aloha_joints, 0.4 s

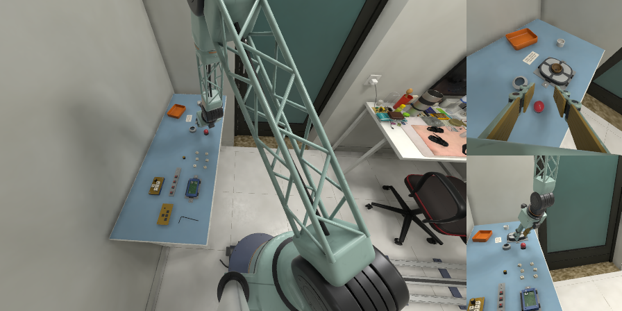R joints -30 55 113 0 -27 0, 825 452 82, 55 31 -77, 49 -87 0, 55. Torso joints 228. Camera 51 214 845, 56 3 -83, 5 -100 0
[-0.517, 0.956, 1.970, -0.004, -0.470, 0.004, 0.31, 0.228]

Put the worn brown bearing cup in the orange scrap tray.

[-0.490, 0.999, 1.773, -0.004, -0.311, 0.005, 0.31, 0.228]
